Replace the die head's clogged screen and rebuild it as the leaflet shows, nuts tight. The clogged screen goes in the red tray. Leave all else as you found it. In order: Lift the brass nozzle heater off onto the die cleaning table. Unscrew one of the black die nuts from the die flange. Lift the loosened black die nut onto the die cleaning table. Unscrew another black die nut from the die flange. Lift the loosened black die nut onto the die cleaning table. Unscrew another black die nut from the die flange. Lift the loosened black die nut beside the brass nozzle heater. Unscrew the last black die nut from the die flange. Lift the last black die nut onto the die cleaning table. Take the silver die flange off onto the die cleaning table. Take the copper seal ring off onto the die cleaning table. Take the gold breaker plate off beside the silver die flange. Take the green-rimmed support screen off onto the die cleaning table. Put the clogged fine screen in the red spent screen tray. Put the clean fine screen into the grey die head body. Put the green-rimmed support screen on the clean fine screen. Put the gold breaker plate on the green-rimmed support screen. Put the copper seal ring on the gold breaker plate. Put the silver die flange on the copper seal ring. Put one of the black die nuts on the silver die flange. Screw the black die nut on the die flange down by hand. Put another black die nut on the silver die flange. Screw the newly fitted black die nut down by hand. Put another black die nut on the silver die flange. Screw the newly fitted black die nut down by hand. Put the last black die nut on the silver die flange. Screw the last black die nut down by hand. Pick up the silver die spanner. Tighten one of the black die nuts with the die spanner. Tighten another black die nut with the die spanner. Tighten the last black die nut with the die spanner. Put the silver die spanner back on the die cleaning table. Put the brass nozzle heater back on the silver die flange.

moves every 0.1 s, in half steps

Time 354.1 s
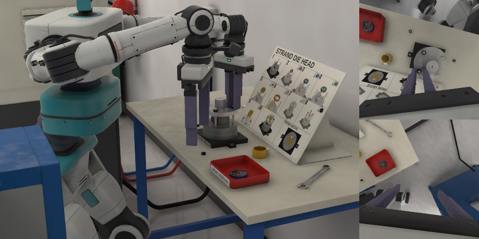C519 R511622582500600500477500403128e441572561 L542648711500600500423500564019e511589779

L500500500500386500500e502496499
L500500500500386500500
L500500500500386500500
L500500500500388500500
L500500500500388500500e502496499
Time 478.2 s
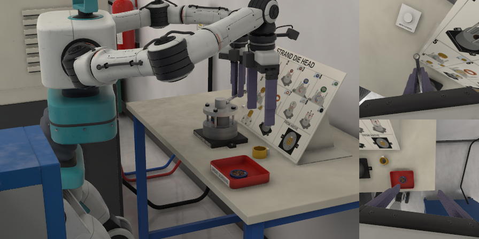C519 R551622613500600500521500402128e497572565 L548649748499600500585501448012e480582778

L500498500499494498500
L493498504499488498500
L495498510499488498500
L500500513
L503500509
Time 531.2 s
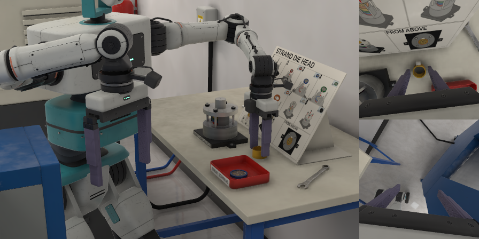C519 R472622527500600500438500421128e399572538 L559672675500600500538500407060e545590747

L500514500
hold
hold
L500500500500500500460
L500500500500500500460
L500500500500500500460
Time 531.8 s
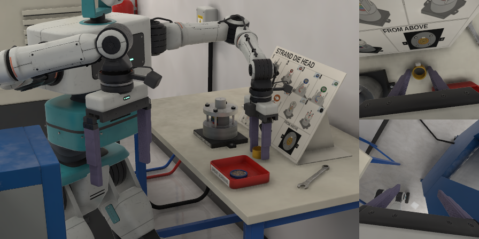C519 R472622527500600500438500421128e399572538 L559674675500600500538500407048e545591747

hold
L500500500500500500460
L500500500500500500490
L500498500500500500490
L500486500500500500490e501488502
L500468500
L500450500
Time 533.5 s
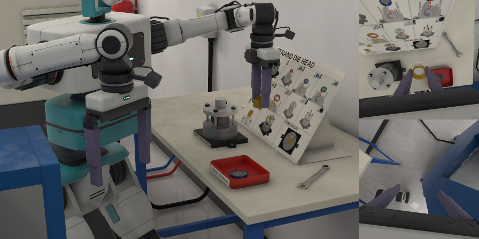C519 R472622527500600500438500421128e399572538 L559634675500600500538500407043e544580748

hold
B499500501
B494500510
B486500527
R501498502 L497498503 B477499544
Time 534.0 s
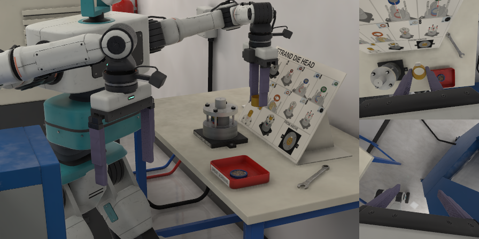C519 R475622530500600500441500419128e402572539 L557634682500600501541501409043e539580753

R501498504 L497498505 B470498555
B468498558
B470499555
B476499545
B485499529
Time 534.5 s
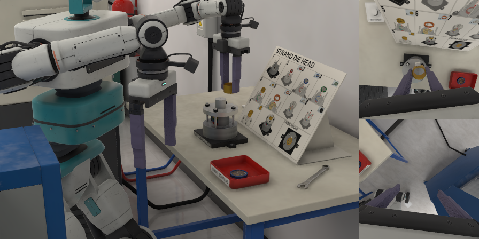C519 R489622551500600500459500409128e416572544 L538634716500600500559500419043e506580783

L501500497 B494500511
R501502496 L503500495
hold
hold
hold
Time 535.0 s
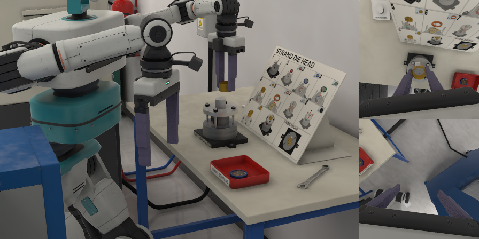C519 R490622553500600500461500408128e417572545 L536634718500600500560500420043e503580785

L486504490500516500500
L473510482500530500500
L476520485500534500500
L487526492498530501500
L495518497498518501500
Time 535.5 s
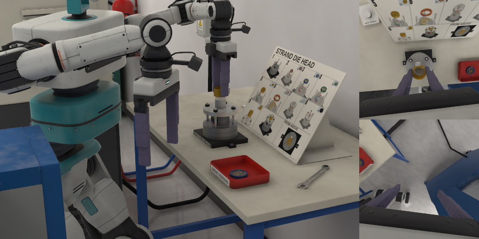C519 R490622553500600500461500408128e417572545 L531638716500600500540500408043e503581784

hold
L499500498
hold
hold
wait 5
L502500499
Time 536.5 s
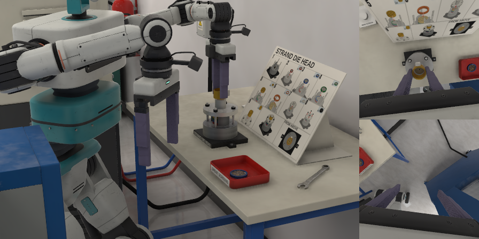C519 R490622553500600500461500408128e417572545 L531639715500600500538500407043e503581785

L502504499502500499500
L501510497
L499512498
hold
hold
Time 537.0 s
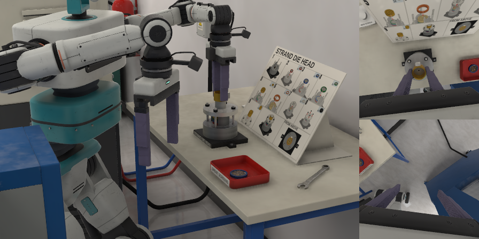C519 R490622553500600500461500408128e417572545 L531641715500600500538500407043e504581784

hold
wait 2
L501516502
L500530500
L500532500
L500524500
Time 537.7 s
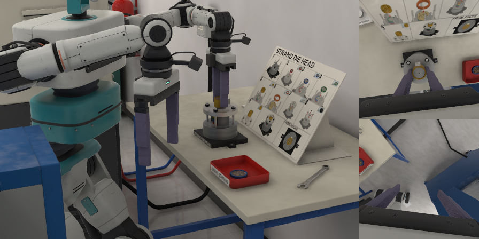C519 R490622553500600500461500408128e417572545 L531646715500600501538500407043e503583784

L500512500
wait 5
L500500500500500500519
hold
hold
hold
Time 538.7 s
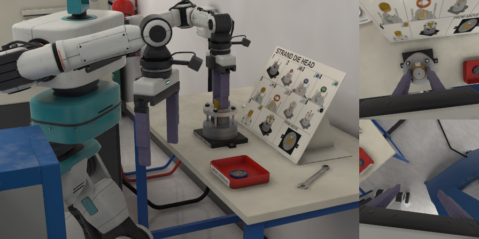C519 R490622553500600500461500408128e417572545 L531647715500600500538500407059e503583785

hold
hold
L500496500
L500476500
L499452498
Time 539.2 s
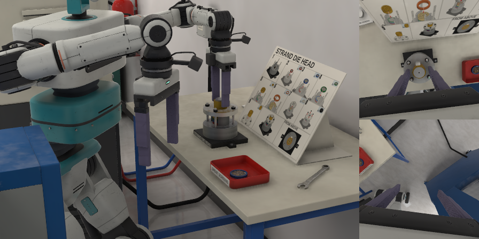C519 R490622553500600500461500408128e417572545 L531643715500600500538500407062e503583785

L491430490
L480418479e511466484
L463418459
L449426447
L453446454
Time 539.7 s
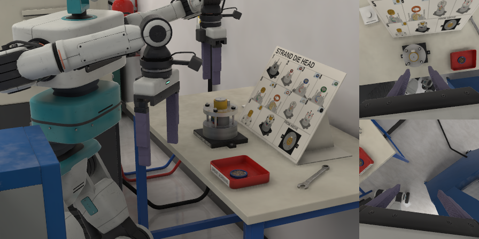C519 R490622553500600500461500408128e417572545 L522623706501600500538500407062e508574778

L470464468
L484484484
hold
L500500500
hold
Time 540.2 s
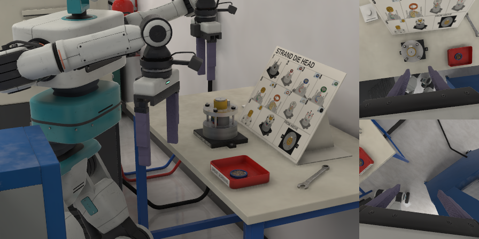C519 R490622553500600500461500408128e417572545 L520619703500600500538500407062e510571774

hold
hold
hold
hold
hold
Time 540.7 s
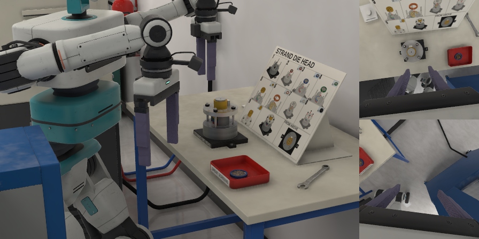C519 R490622553500600500461500408128e417572545 L520619703500600500538500407062e510571775

hold
hold
hold
hold
hold
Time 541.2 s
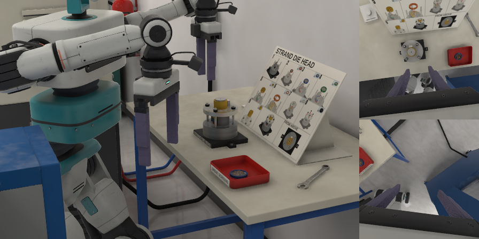C519 R490622553500600500461500408128e417572545 L520619703500600500538500407062e510571775

done
